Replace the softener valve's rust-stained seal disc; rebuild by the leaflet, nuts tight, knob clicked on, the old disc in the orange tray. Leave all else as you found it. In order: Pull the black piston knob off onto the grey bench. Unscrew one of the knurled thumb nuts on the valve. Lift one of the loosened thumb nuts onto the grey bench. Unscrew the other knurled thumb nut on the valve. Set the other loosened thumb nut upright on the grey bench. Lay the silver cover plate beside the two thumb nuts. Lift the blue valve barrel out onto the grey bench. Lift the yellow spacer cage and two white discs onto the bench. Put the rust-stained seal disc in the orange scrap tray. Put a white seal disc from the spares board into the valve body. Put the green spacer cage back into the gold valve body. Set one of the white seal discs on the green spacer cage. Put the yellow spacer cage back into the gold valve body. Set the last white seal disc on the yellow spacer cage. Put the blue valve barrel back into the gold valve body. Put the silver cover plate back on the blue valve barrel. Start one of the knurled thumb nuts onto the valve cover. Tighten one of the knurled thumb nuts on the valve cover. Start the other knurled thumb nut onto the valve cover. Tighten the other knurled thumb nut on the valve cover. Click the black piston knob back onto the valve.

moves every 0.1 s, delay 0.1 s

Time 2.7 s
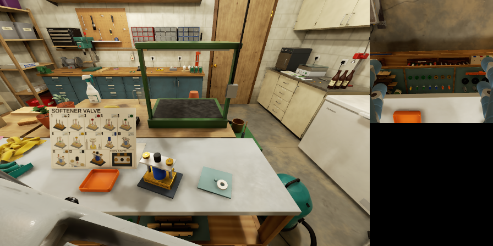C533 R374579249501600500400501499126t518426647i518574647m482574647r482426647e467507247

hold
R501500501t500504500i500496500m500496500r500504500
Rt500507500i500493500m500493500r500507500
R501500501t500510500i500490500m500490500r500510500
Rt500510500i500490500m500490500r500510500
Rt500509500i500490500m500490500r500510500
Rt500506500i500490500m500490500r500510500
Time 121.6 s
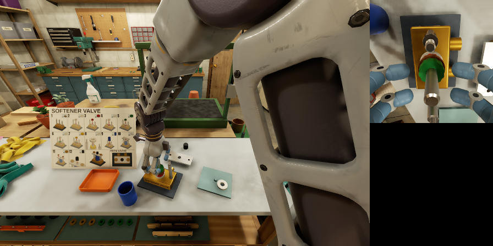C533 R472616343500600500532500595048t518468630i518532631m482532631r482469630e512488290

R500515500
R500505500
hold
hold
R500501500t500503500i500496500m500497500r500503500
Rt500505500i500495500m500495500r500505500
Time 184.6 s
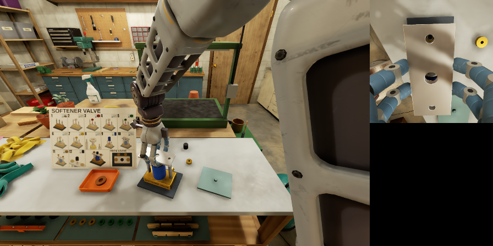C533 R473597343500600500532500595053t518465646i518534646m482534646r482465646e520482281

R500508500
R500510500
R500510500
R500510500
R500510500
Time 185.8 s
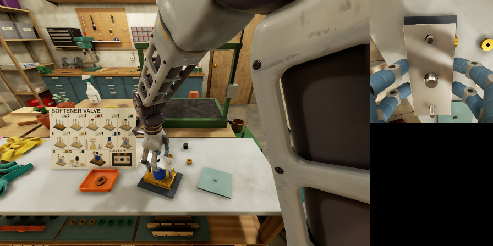C533 R472604343500600500532500595053t518465646i518534646m482534646r482465646e517484284

R500498500
R500491500t500499500i500501500m500501500r500499500
R500484500i500501500m500501500
R500478500t500495500i500505500m500505500r500496500
R500478500t500493500i500508500m500508500r500493500
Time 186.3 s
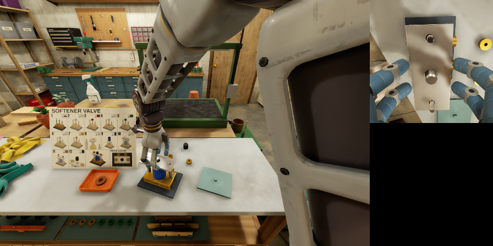C533 R472600343500600500532500595058t518463646i518536646m482536646r482463646e519482281

R500485500r500493500
hold
Ri500502500
hold
R501499501500499500500t500502500i500498500m500498500r500502500
R508495506500491500500t500506500i500494500m500494500r500506500
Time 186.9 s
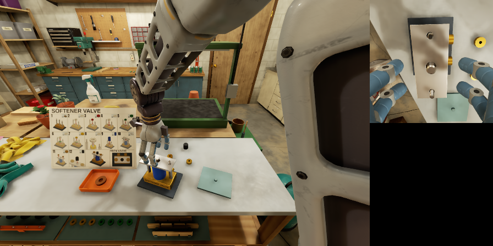C533 R473595343500600500532500595072t518456646i518544646m482544646r482456646e520481280

R517491513500480500500t500509500i500491500m500491500r500509500
R528491522500469500500t500511500i500489500m500489500r500511500
R536495528500461500500t500511500i500488500m500489500r500511500
R540503532501457499500t500504500i500496500m500496500r500504500
R540512532501456499500t500504499i500493499m500493499r500507499
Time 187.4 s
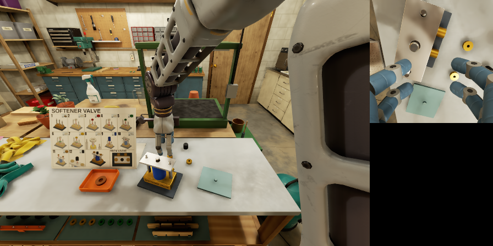C533 R485592353499600500483500599045t518470646i518531646m482531646r482469646e526481283

R537523529500456499500t500501500i500499500m500499500r500501500
R533532525500455499500t500504500i500496500m500496500r500504500
R526540520501455499500t500501500i500498500m500498500
R520545515501456500500t500506499i500490498m500490498r500511498
R513548510501457500500t500501500i500498500m500499500r500501500
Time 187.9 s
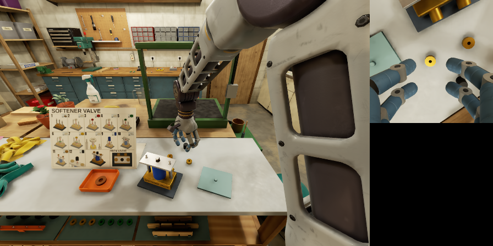C533 R502607366500600500417500556037t518473646i518526646m482527646r482473646e528488298

R509547506501459500500t500502500i500497500m500497500r500503500
R504539503501466499500t500499501i500503501m500503501r500497501
R502528501500476499500
R500515500500487500500
hold
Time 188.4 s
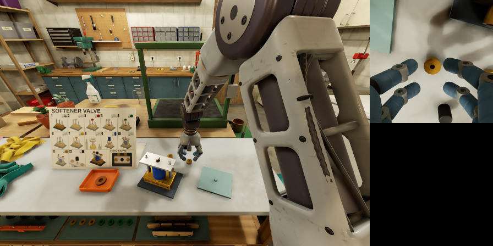C533 R505627368500600499400500500034t518475646i518524646m482525646r482475646e525495308

hold
hold
R499513500t500502500i500499500m500499500r500501500
R498524500t500505500i500496500m500496500r500504500
R498521499t500505500
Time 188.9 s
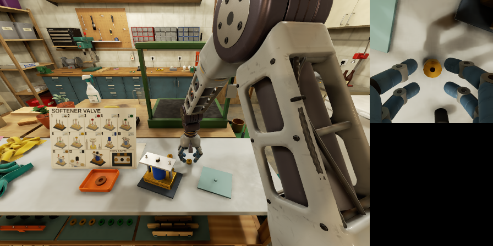C533 R505631369500600500400500499033t518476647i518524646m482525646r482475646e524498311

Rt500505500i500496500m500496500r500504500
R500500500t500505500i500496500m500496500r500504500
Rt500505500i500496500r500504500
Rt500505500i500496500m500496500r500504500
Rt500505500i500496500m500496500r500504500
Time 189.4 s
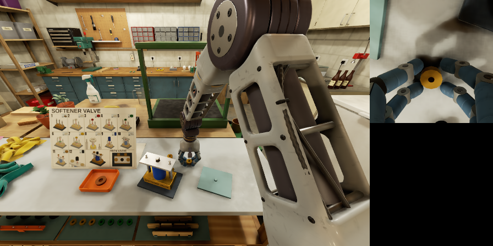C533 R505634368500600500400500499018t518484647i518518646m482519646r482482646e524499312

Rt500505500i500496500r500504500
Rt500505500i500496500m500496500r500504500
Rt500505500i500496500m500496500r500504500
Rt500505500i500496500r500504500
Rt500503500i500496500m500496500r500504500
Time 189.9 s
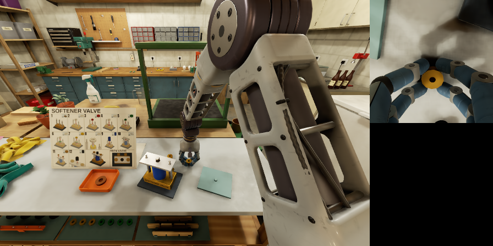C533 R505634368500600500400500499005t518491647i518513646m482514646r482487646e524499312

Rt500499499i500501500m500501500r500504500
R500496500t500499499i500501500r500505500
R500491500500498500500t500505498i500495498m500496498r500504498
R500482500500491500500i500493498m500494498r500504498
R499475499500481500500
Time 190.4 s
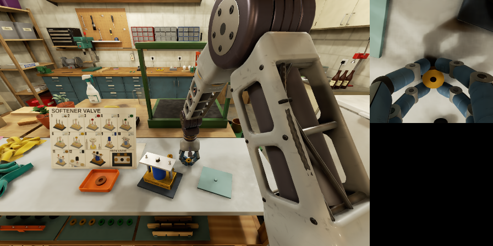C533 R505632368500600500400500496003t518493646i518512646m482514646r482491646e525497310

R498463497500469500500i500495498r500504498
R496455495500460499500r500503498
R494450490500456499500t500503499m500494498r500504498
R490452486500455500500
R486455479500454500500i500496499
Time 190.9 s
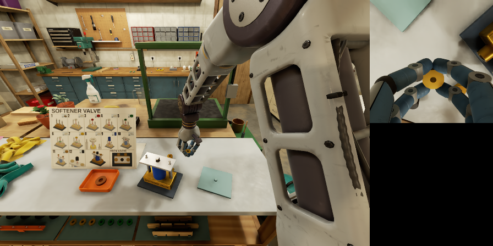C533 R503610365500600500422500437000t519495646i518509646m482513646r482490646e528487295

R482461474500454500500
R477469467500454499500
R474478463500454499500
R473488461500456500500
R476497463499460500500
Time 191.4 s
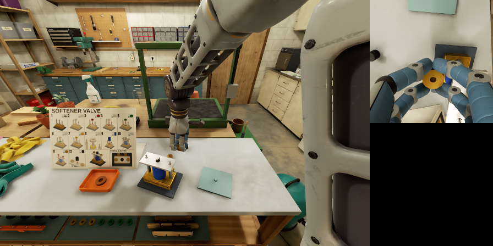C533 R492594349500600501494501400000t519495646i518509646m482512646r482490646e528479278

R481504472499469500500
R488506482499479500500
R494505492500490500500i500497499m500496499r500503499
R498502497500497501500
hold
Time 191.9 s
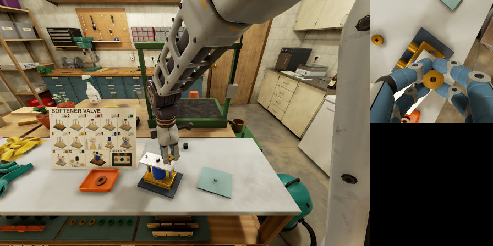C533 R485595339500600500535500406000t519495646i518509646m482513646r482490646e527478274

hold
R500501502
R501503503
R501505502
R500507500
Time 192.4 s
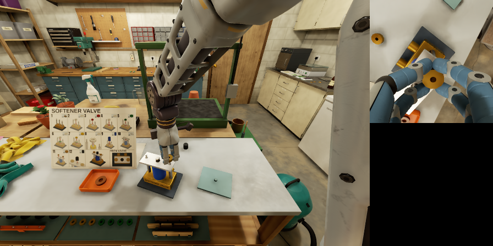C533 R485596339500600500535500406000t519495646i518509646m482513646r482490646e527479275

R500508500
R500509500500501500500
R500506500500506500500
R500504500500514500500
R500501500500532500500
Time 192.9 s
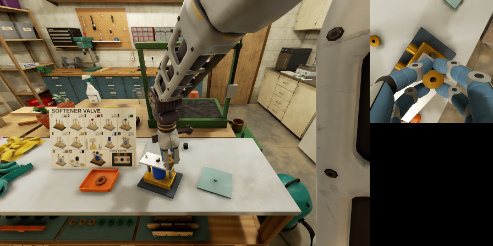C533 R485600339500600500529500404000t519495646i518509646m482513646r482490646e526479277

R500501499500550500500
R499501499500559500500
R499501499499560501500
R499501499499561501500i500497498m500495498r500504498
R499501499500561500500
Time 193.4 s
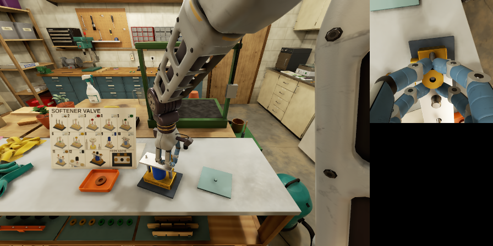C533 R485600339500600500441500419000t519495646i518509646m482512646r482490646e526479277

R499501499500561500500
R499500500500561501500
R499500500500561501500
R499501501500561501500
R499500501499561501500
